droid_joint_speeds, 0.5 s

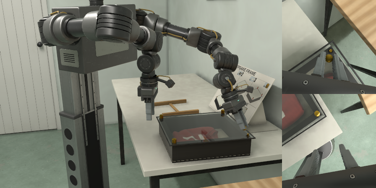R joints 97 13 -109 121 -71 -3 -10, 405 -100 211, 0 0 -100, 44 -90 0, 49. L joints 74 23 -92 76 -56 -33 -50, 677 182 126, 48 -2 -88, -5 -100 -1, 17. Torso joints 853. Base. Camera 1066 -993 639, -59 75 -29, 79 61 -4

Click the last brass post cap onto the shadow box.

[0.00, 0.00, 0.00, 0.00, 0.00, 0.00, 0.00, 0.55, 0.00, -0.02, 0.00, -0.04, 0.01, 0.02, -0.02, 0.89, 0.000, 0.000, 0.000, 0.000]
